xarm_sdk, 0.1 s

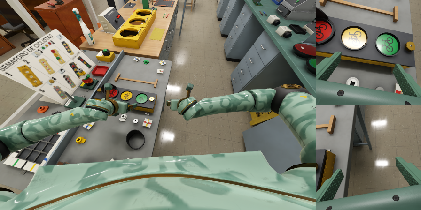R 428 -140 97, 65 -2 -76, -5 -100 -2, 107. L 432 151 114, 63 -21 -74, -31 -95 1, 106. Base. Camera 110 -5 590, 53 -3 -85, -6 -100 0
right.set_servo_cartesian([428.3, -139.7, 97.2, -178.8, -40.3, -3.8])
right.set_gripper_position(823)
left.set_servo_cartesian([431.8, 150.6, 114.2, 179.6, -41.9, -17.9])
left.set_gripper_position(819)
base.move(0.0, 0.0, 0.0)

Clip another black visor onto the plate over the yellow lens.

right.set_servo_cartesian([427.1, -139.2, 98.0, -178.9, -40.5, -3.8])
left.set_servo_cartesian([430.7, 151.6, 115.5, 179.5, -42.1, -17.9])
base.move(-21.8, 5.5, 2.7)
